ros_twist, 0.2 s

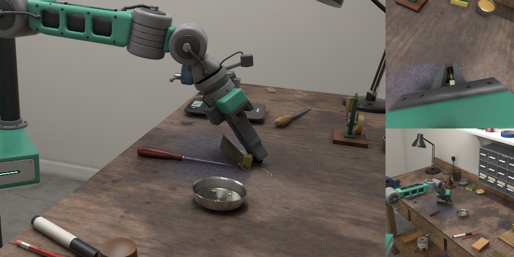R 545 550 24, 28 51 -81, 96 -18 22, 20. Camera 1207 6 338, -82 48 -31, 49 87 6

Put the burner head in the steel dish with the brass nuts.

twist: {linear: {x: 0.011, y: -0.002, z: 0.002}, angular: {x: 0.16, y: 0.69, z: -0.11}}
gripper: {position: 0.020}
